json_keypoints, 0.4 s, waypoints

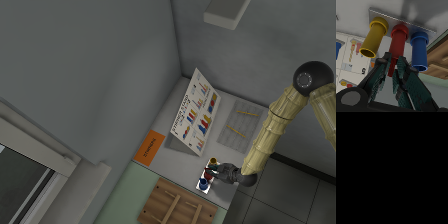R 658 -284 137, 67 2 -74, -3 100 0, 15. Base. Camera 528 32 1467, 33 -34 -88, -86 -49 -13
{"arm": {"points": [576.8, -286.3, 225.3, 658.0, -302.0, 136.6, 657.1, -267.0, 136.5]}, "base": [0.0, 0.0, 0.000]}

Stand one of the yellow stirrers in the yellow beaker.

{"arm": {"points": [557.0, -285.9, 248.3, 638.1, -302.0, 159.6, 637.3, -267.0, 159.5]}, "base": [0.2, 0.0, 0.000]}
